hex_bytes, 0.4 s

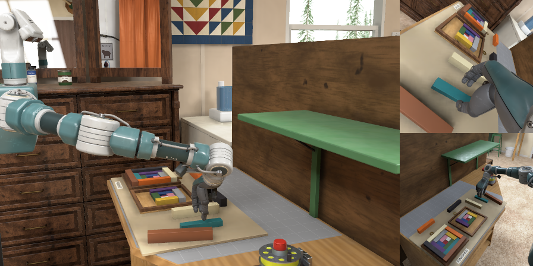R -1 457 1147, -3 100 7, -29 -7 95, 38, tips 15 20 124, 23 74 126, 7 74 126, -10 40 66, -22 39 60. Base. Camera 517, 0 19 98, 100 1 0

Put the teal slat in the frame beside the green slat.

7F47EF9248007F67FF9B87FF8148008007EC8008007EC800800800800800800800800800800
